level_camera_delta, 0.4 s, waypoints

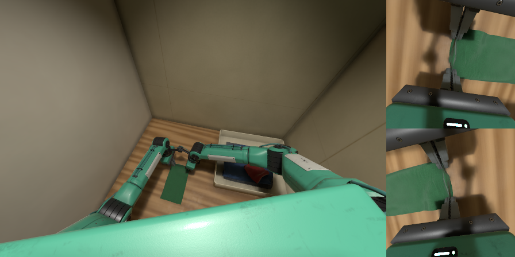R -33 863 373, -28 96 0, 26 7 96, 2. L -125 865 394, 23 97 -11, -25 -5 -97, 3. Base. Head -9 52. Camera 880, 0 79 62, 100 0 0

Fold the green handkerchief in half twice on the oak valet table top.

R499490496505500499502 L499487496503499500501 B500500500 E501501
